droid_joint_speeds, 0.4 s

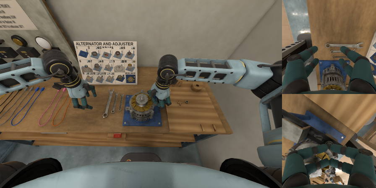R joints 92 38 -95 117 -89 84 46, 389 -84 137, -2 3 -100, -84 -54 0, 4, tips 19 -10 109, 19 11 108, -19 7 107, -19 -7 107. L joints 108 73 -108 128 -86 86 54, 379 260 163, 1 0 -100, 100 0 1, 55, tips 19 35 132, 19 -36 131, -19 -35 131, -19 35 131. Torso joints 740. Base. Head 0 54. Camera 126 1 578, 58 0 -81, 0 -100 0

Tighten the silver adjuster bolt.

[0.00, 0.00, 0.00, 0.00, 0.00, 0.00, 0.00, 0.90, 0.000, -0.020, 0.003, 0.000, 0.024, 0.005, 0.000, 0.015, 0.002, 0.000, -0.015, 0.002, 0.00, 0.00, 0.00, 0.00, 0.00, 0.00, 0.00, 0.51, 0.000, 0.000, 0.000, 0.000, 0.000, 0.000, 0.000, 0.000, 0.000, 0.000, 0.000, 0.000, 0.000, 0.000, 0.000, 0.000, 0.00, 0.00]
